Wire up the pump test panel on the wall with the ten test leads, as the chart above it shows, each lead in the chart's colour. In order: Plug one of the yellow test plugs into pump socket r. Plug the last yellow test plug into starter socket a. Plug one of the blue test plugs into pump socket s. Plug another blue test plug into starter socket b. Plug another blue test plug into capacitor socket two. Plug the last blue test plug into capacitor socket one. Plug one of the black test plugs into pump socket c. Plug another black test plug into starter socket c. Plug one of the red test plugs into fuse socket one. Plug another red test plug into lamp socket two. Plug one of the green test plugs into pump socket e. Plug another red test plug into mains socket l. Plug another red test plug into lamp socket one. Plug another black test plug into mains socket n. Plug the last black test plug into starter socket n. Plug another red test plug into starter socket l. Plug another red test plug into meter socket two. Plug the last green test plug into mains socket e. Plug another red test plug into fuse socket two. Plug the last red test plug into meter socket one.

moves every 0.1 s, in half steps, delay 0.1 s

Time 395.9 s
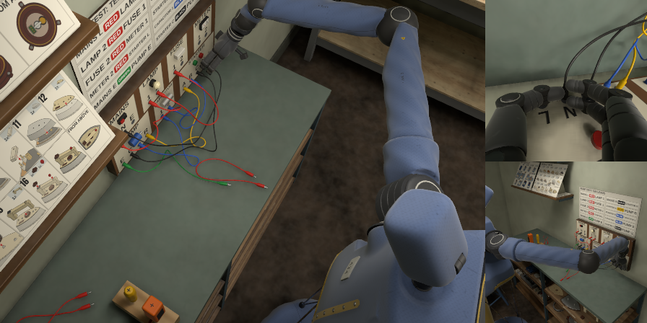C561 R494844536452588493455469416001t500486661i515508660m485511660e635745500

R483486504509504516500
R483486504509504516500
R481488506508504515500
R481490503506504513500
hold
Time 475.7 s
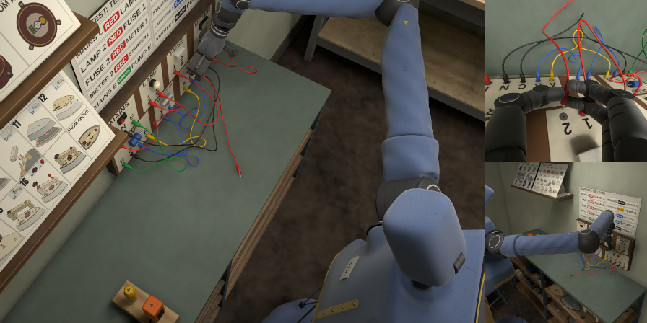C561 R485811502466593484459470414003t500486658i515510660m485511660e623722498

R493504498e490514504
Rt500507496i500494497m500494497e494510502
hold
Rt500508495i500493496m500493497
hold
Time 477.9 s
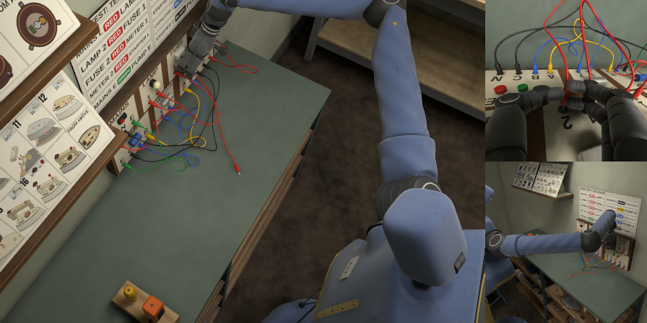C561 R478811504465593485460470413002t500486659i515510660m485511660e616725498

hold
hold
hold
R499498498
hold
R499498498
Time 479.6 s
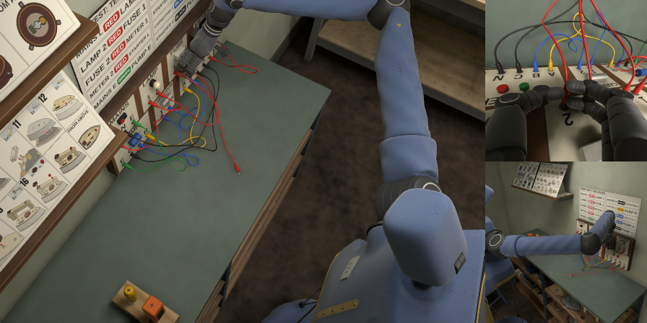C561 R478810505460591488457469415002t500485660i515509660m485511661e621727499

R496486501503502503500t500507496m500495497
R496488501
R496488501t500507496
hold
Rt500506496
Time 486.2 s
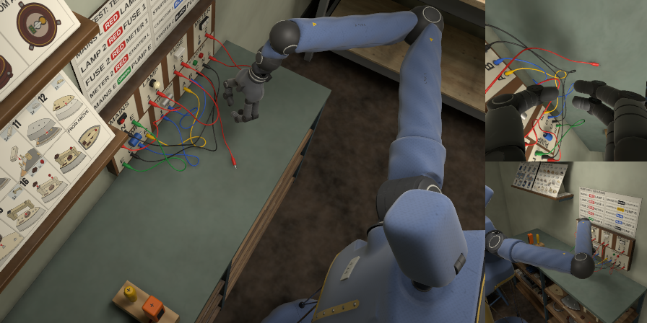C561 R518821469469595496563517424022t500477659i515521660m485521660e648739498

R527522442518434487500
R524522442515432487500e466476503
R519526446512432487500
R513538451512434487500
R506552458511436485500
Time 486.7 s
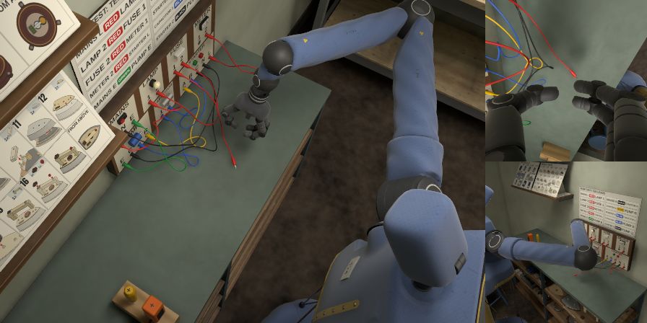C561 R524828455483598496596516479022t500477659i515521660m485521660e636733499

R494566466510438484500e415478503
R485574473508446485500e406482499
R483572480508454488500e414492498
R490566485506464492500e431506497
R494556490505476496500e453510498
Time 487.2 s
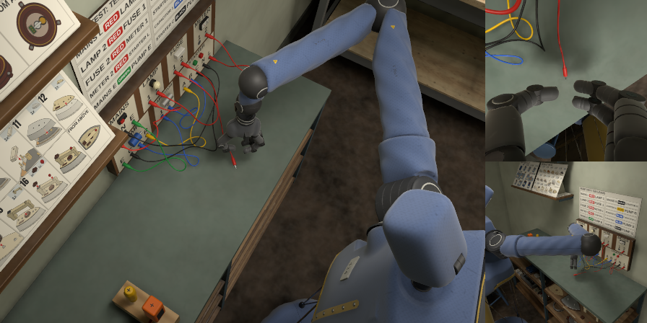C561 R522847448498600499596502529022t500477659i515521660m485521660e612729499

R499546493503488497500
R499530496
R502520496500498500500
R500508497
hold
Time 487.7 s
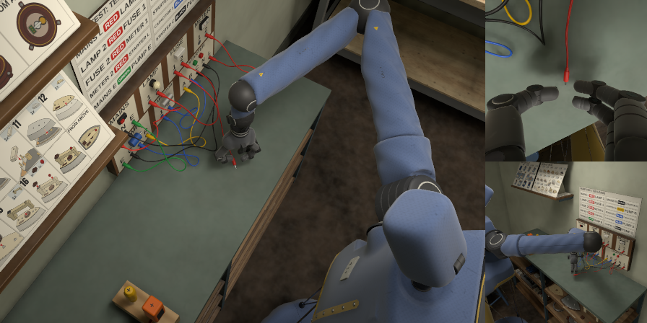C561 R522857447500600500593500538022t500477659i515521660m485521660e607731498

hold
hold
R500502503508502503500
R498510507517502507500
R498516510523502509500
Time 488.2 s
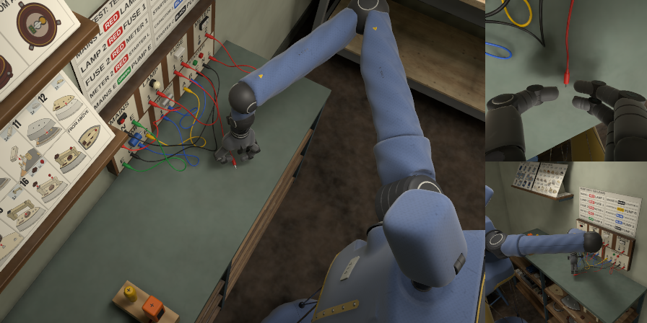C561 R521858449498600505593500537022t500477659i515521660m485521660e606731498

R498516510528504510500
R496516511528504510500
R496518511525502510500
R498522507521502509500
R500526503515502505500e468508496
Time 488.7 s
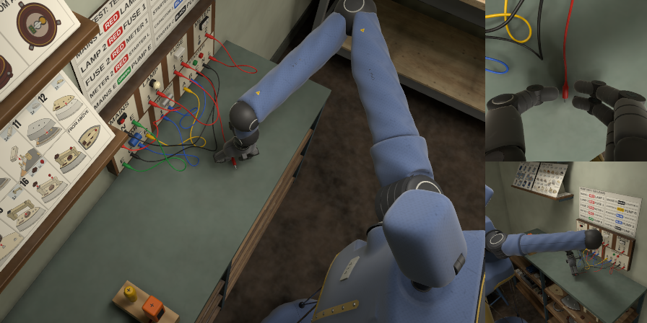C561 R520864453490596527594500535022t500477659i515521660m485521660e596732497

R500526500e480510499
R500522500e493514501
R502516499e503514503
R500510497e501510502
hold
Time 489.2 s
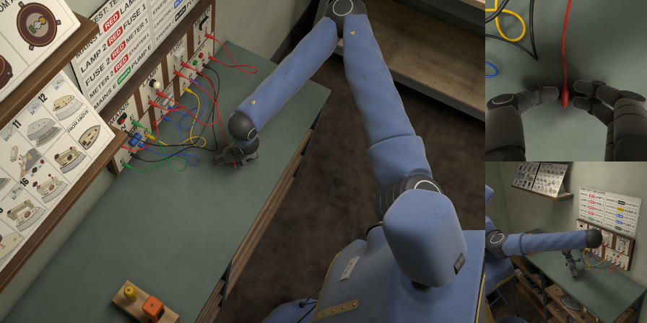C561 R520870453489595530594500534022t500477659i515521660m485521659e592734496

hold
R500502497m500501502
hold
Rm500502503
hold
Rt500504500i500496500m500498503
Rt500505500i500495500m500497502
Rt500505500
R500502497t500504500i500495500m500496501
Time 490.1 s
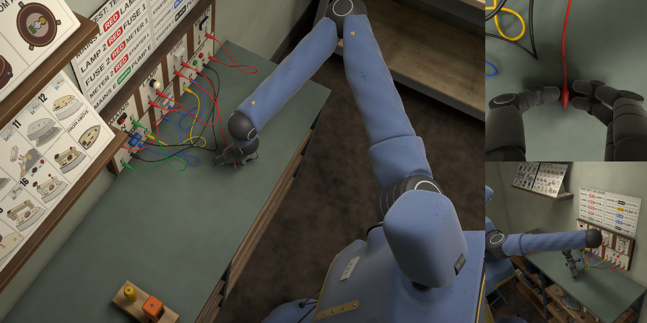C561 R520870453489595530594500535016t500480659i515518660m485519659e592734496

Rt500503500i500495500
Rt500503500i500495500m500497502
Rt500503500i500495500m500497502
Rt500499500i500495500m500497502
Rt500501499i500499499m500501501
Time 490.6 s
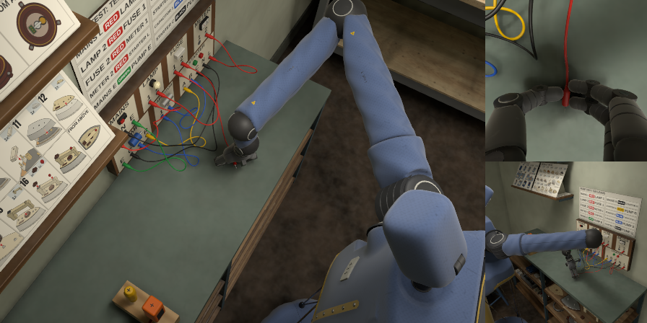C561 R520870453489595530594500535007t500484659i515512660m485515659e592734496

Rt500505497i500496498m500498500
Rt500509495i500494496m500495498
Rt500510495i500493496m500494498
R500500497
R500492497
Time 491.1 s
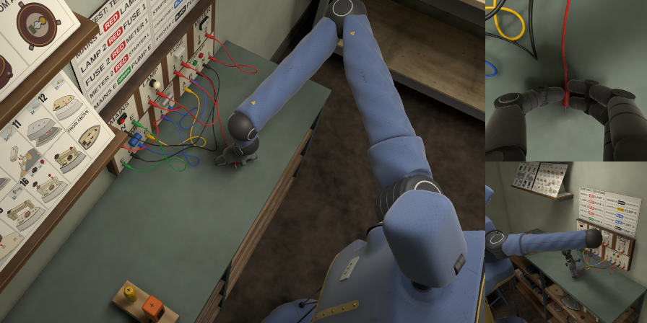C561 R520870453489595530594500534004t500486658i515511660m485515658e591734496

R500484497
R500478497t500506497i500494497m500495498
R502474496t500505498i500495498m500495499
R502470496
R502468499
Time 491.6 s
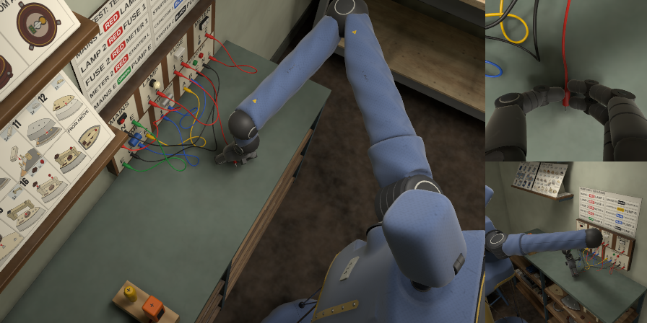C561 R519866453489595530594500534004t500486658i515511660m485515660e593732496

R502478499i500494497
R500488497
hold
hold
R501478502499506498500t500507496m500494497
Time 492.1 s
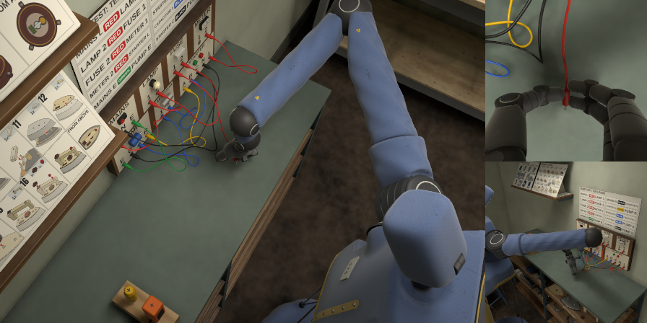C561 R519862453489595530594500534004t500486658i515511660m485515660e594731496

R504458507496514498500i500493496e527480503
R506446519490526498500t500508496e540476503
R508444527486536496500t500507496
R509438535483546496500m500493497
R511436540480554496500t500508495i500492495m500492496
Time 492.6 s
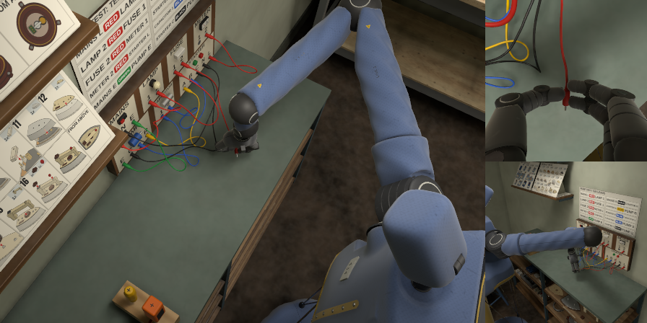C561 R521851458497597524599500513004t500487658i515511660m485515660e604726497

R511430546477562498500t500509495i500491495
R513426552476566500500t500510495i500490495m500491496e578504507
R515424553474568504500e586510504
R516424552474570507500e590518503
R518428554477572510500e595530502
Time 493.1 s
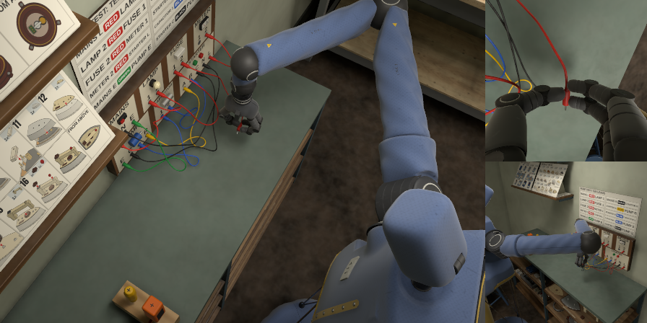C561 R524833471503600501590498456003t500487658i515511660m485514660e626728499

R516430555482572513500e595532499
R513436555489570518500e594536495
R512442553497570518500e587534493
R509448553504572517500e570530492
R505454551512570516500e549518492
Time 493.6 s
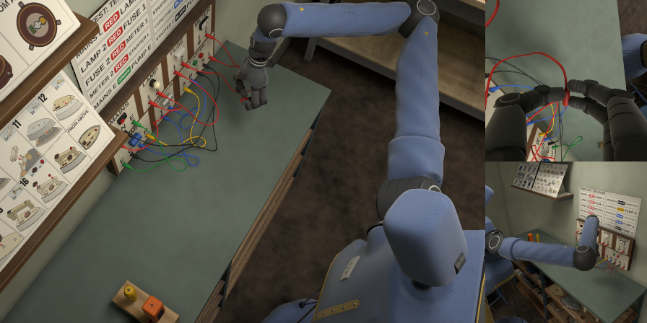C561 R527816486485599494544501410003t500487658i515511661m485514660e649736497

R499462551518568511500e524494495
R496468551524566506500e496462495
R489472552527564500500e466426495
R483474554527564498500e437402491
R469474559526560496500e407390488
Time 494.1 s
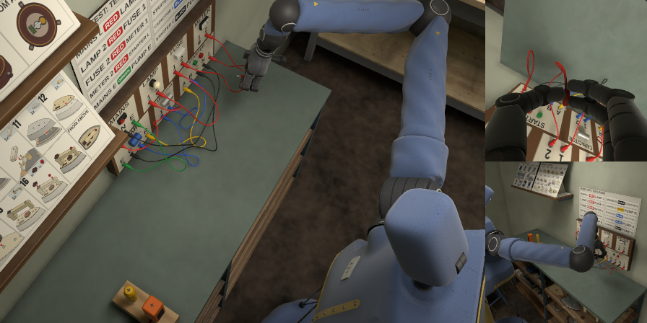C561 R526808501482596522484520403003t500487658i515511660m485514660e645722496

R453474562523552493500e383396485
R438478559518540493500e374416483
R424488556510520496500e391446484
R421500550t500508495i500492495m500493496e410480491
R433514545503500500500t500506497i500494497m500495497e431508500
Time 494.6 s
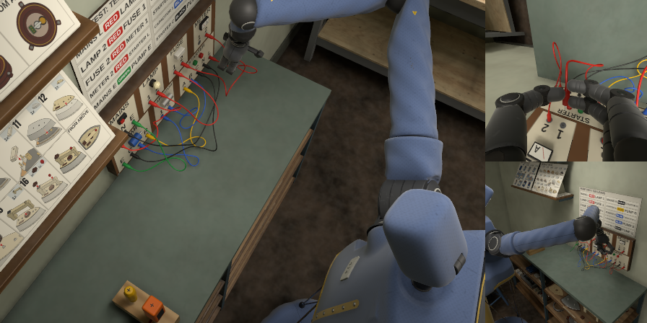C561 R511804518497592539453533418003t500487658i515510660m485514660e617703491

R448524538t500504498i500496498m500497498
R463526530t500503499m500497499
R473522521
R481518514
R490512506
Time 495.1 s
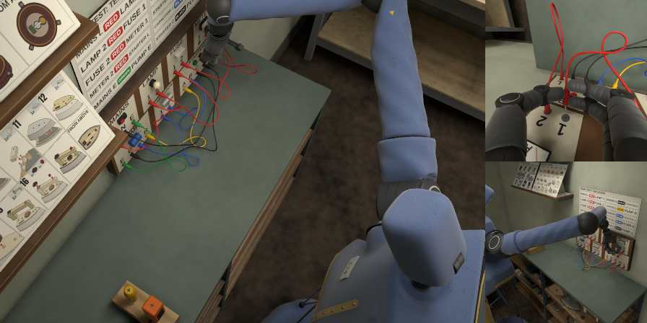C561 R500810527497592540453534419004t500486659i515511661m485515661e606705491

R497502503
hold
hold
hold
hold
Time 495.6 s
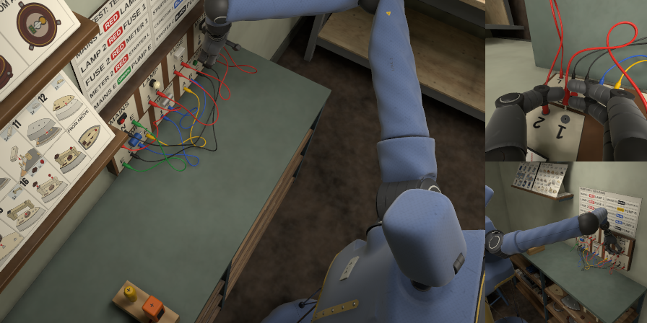C561 R499812528497592540453534418004t500486659i515511661m485515661e606706492

R490492498
R482488500
R479490503
R486494505
R491498505
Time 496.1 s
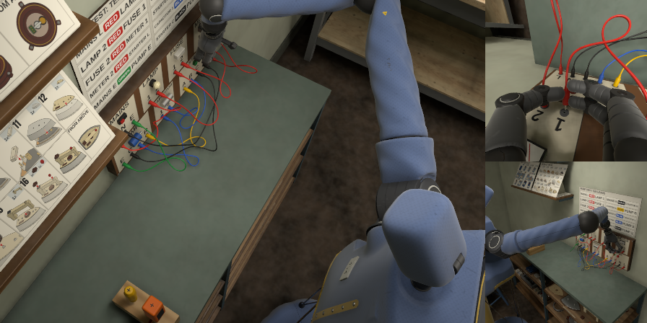C561 R495810530497592540453534418004t500486659i515511661m485515661e602705491

R493498504
R494498502
R496496501
hold
hold
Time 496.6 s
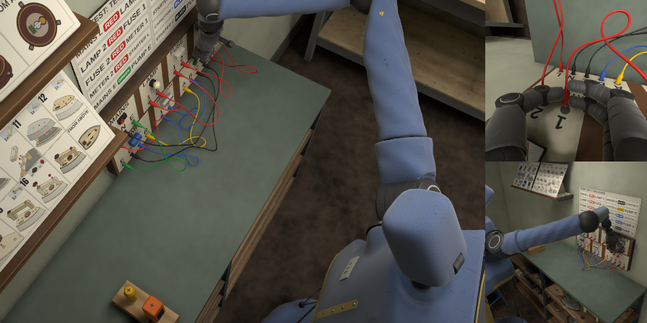C561 R493811531497592540453534418004t500486659i515511661m485515661e601705491

hold
R500496497
R499496498
Re493498498
hold
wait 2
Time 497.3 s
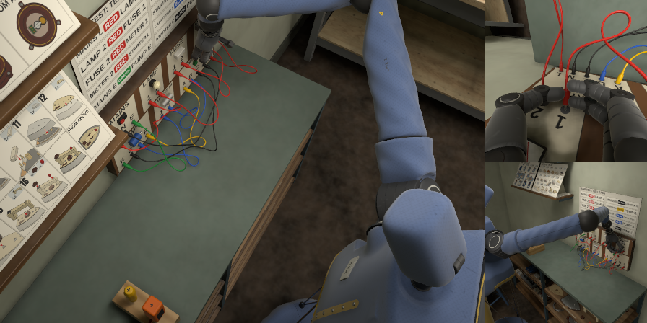C561 R493811531497591540453534418004t500486659i515510660m485515661e600704490

hold
R499494496501498502500
R496490495503496503500
R496488495504494505500
R496488495504494507500e525524513
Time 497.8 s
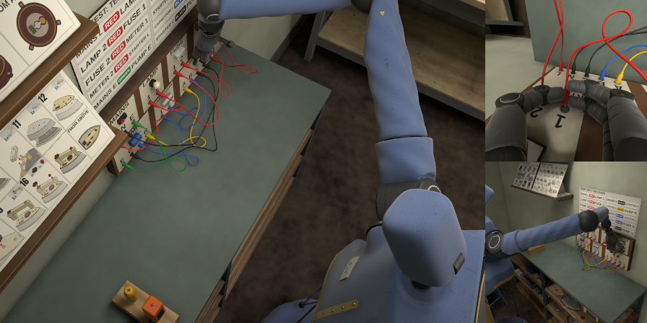C561 R493810531495591541454535418003t500487659i515510660m485514660e602705491

R496488495505492509500t500504498i500496498e531536518
R497490497505492509500t500505497i500495498m500497499e532532515
R496488495504494507500m500497498e519522510
R493488495e510512505
R493490495t500506496
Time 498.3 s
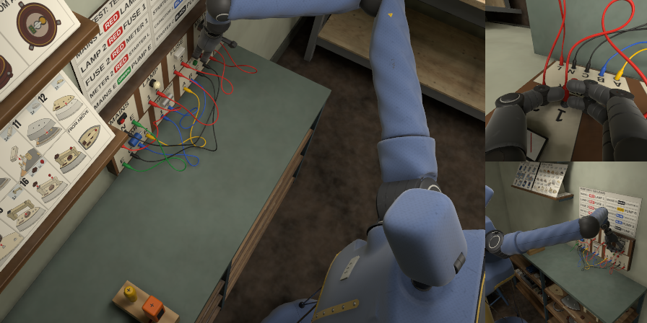C561 R492809531487589544457534417003t500486660i515510660m485512660e609710493

R493490495
Rt500506496
hold
R499494496
hold
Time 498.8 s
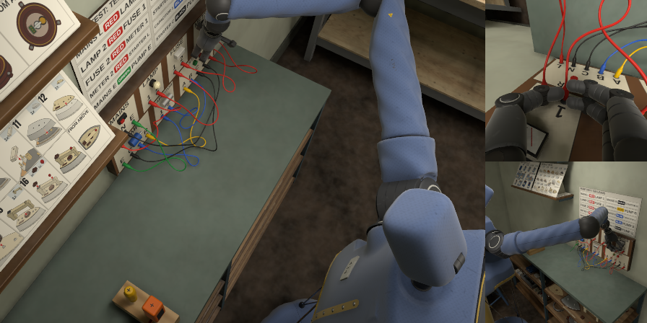C561 R491808531487589544457534417002t500486660i515510660m485511658e608710493

hold
R496494495t500510494i500492496m500496499
R493496495501498502500t500511493i500491495m500495498
R492494497503498503500t500512493m500495498
R490492495502498506500t500513492i500490495m500495498
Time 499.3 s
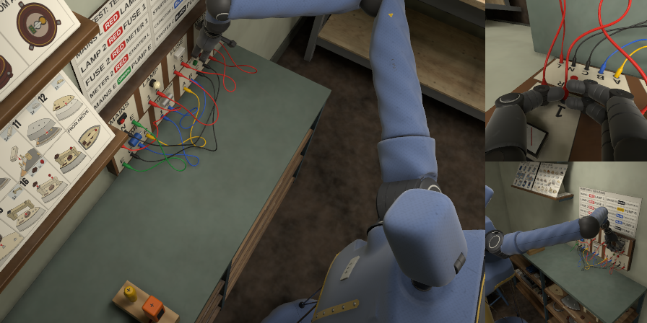C561 R491808531486589544457535417001t500486660i515509660m485509658e609710493

R489490496504496507500m500495498
R489490496505494509500t500514491i500489494
R486492496506494510500t500515491i500488494m500497499
R486492496506494513500e529532512
R487494498506494513500t500516490i500487494e536540514
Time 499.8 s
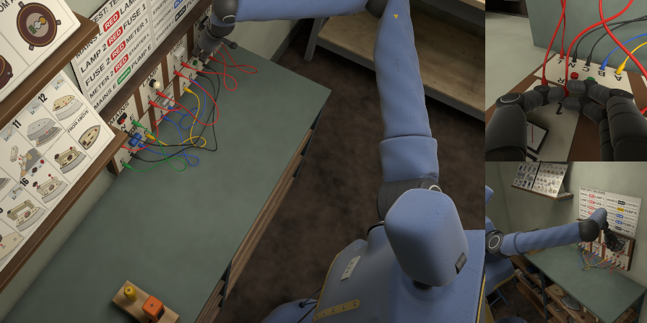C561 R489807531478585547456535417000t500486661i515509660m485503655e614713495

R492496497506492513500t500517489i500486493m500498499e539544514
R489496496506492513500e535542512
R489496499505494512500e530540511
R487496498504496507500t500518487i500485492m500498499
hold
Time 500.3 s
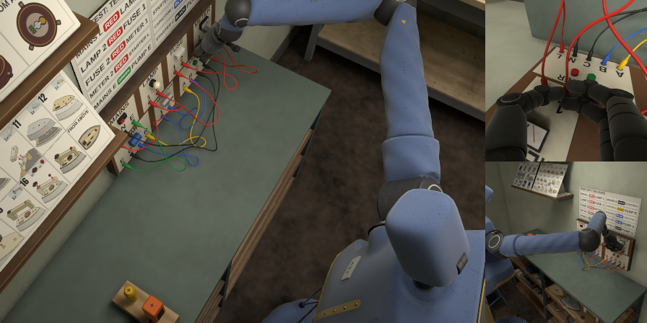C561 R490808531469581550456534417000t500486661i515509660m485502655e622722497

hold
R495496497t500520487i500484492m500497499
R502496496e521526506
R505496496t500520485i500483491e518524505
Rt500521485i500482490m500496498
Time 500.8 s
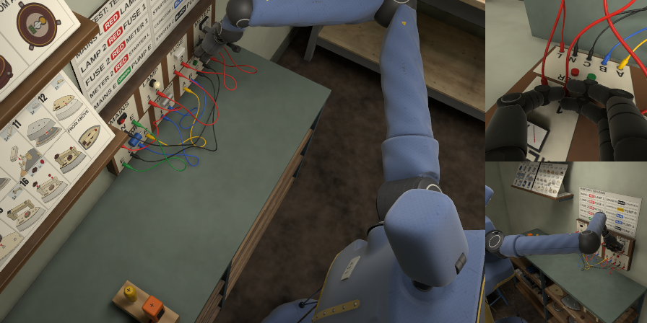C561 R490808531469581550456534417000t500487661i515510661m485501655e623724498

R499496493
Rt500522484i500481489m500496497
Ri500481490
Rt500515489i500488493m500502500
Rt500501495i500501497m500513503
Rt500491498i500510499m500519505
Rt500489498i500512499m500518504
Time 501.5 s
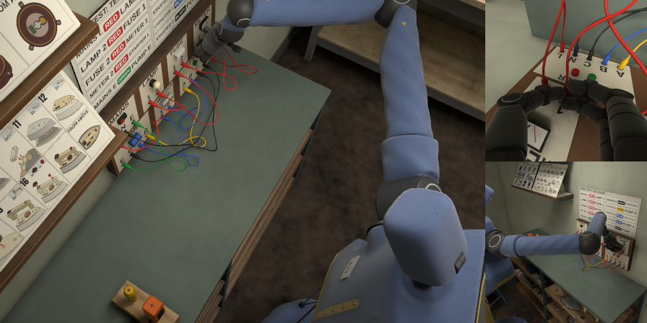C561 R490808531469581550456534417000t500487660i515511660m485507657e624724498

Rt500489500i500511501
Rt500495500i500505501m500505501
Rt500499500
Rt500501500
Ri500499500
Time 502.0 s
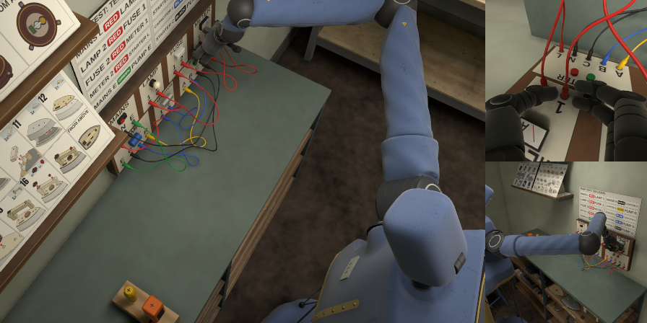C561 R490808531468581550457534417023t500477658i515522660m485521660e624724498

hold
hold
R509482486t500492500i500508500m500509500
R519468476t500486501i500514501m500514501
R531458465
R543458458498500501500t500493501
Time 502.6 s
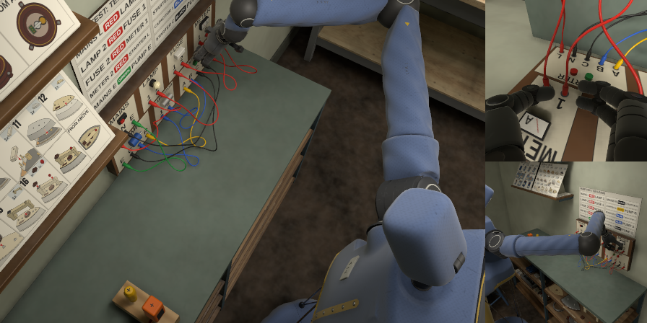C561 R493803527468580550457534417045t500465659i515532661m485532661e628724498

R557462450493500504500m500503501
R569468448485500508500e584534499
R577476449472500514500
R580482449463500519500
R575490456462500520500
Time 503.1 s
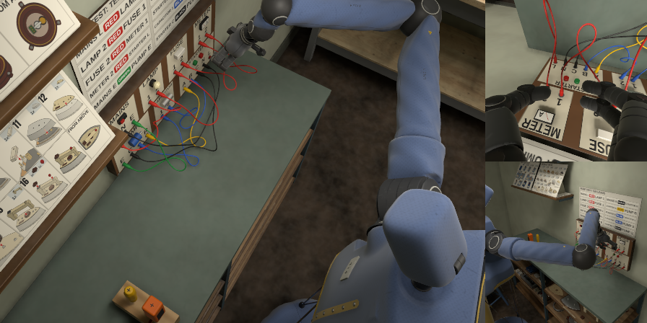C561 R511796514459584536454515412050t500463660i515535661m485535662e651737497

R565492462463500519500
R550494469469500516500
R539494474475500514500
R528496481481500509500
R521496487487500506500
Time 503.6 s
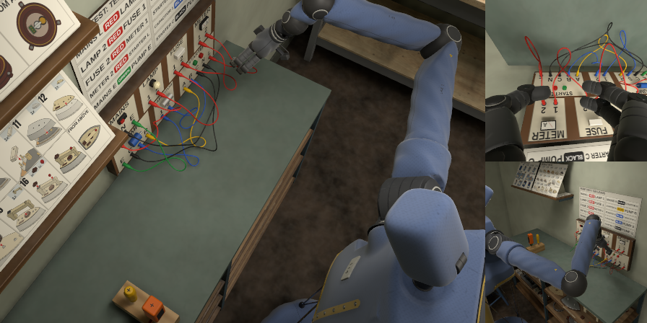C561 R523795506448584515454486412050t500463660i515535661m485535662e670754493

R512498492
hold
hold
hold
hold
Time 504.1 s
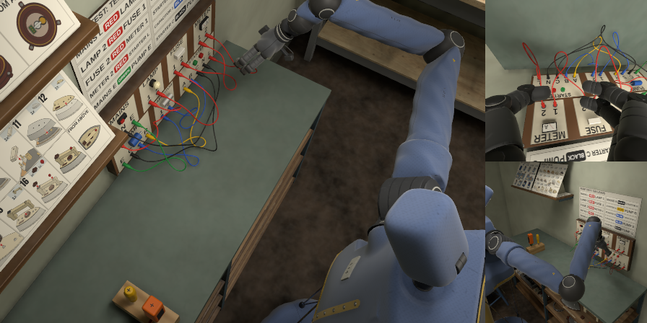C561 R524795505447584512454483413050t500463660i515535661m485535662e672756492

hold
hold
hold
hold
hold
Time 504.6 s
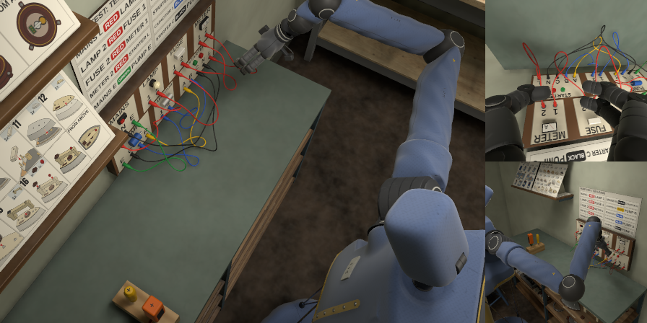C561 R524795505447584512454483413050t500463660i515535661m485535662e672756492

done
